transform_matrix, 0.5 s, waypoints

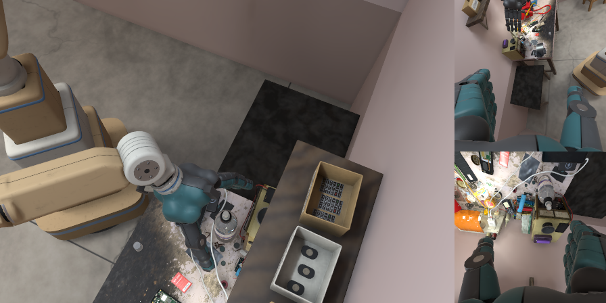R 461 -690 341, 40 -32 -86, 59 81 -3, 156, tips 0 -96 181, 43 93 184, 14 93 184, -14 93 184, -43 93 184. L 635 -56 568, -10 -67 -73, -74 54 -40, 156, tips 0 97 180, 43 -93 183, 14 -93 183, -14 -93 183, -43 -93 183. Camera 394 -917 1188, 15 40 -90, 94 -34 1
right matrix: -0.703 0.586 0.402 0.461 0.489 0.810 -0.324 -0.690 -0.516 -0.031 -0.856 0.341; gripper: 0.156; thumb: 0.000 -0.096 0.181; index: 0.043 0.093 0.184; middle: 0.014 0.093 0.184; ring: -0.014 0.093 0.184; little: -0.043 0.093 0.184
left matrix: -0.665 -0.740 -0.101 0.635 -0.503 0.544 -0.672 -0.056 0.552 -0.396 -0.734 0.568; gripper: 0.156; thumb: 0.000 0.097 0.180; index: 0.043 -0.093 0.183; middle: 0.014 -0.093 0.183; ring: -0.014 -0.093 0.183; little: -0.043 -0.093 0.183

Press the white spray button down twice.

right matrix: -0.634 0.633 0.444 0.470 0.521 0.774 -0.361 -0.694 -0.572 0.002 -0.820 0.329
left matrix: -0.666 -0.739 -0.101 0.635 -0.502 0.543 -0.673 -0.056 0.552 -0.397 -0.733 0.568
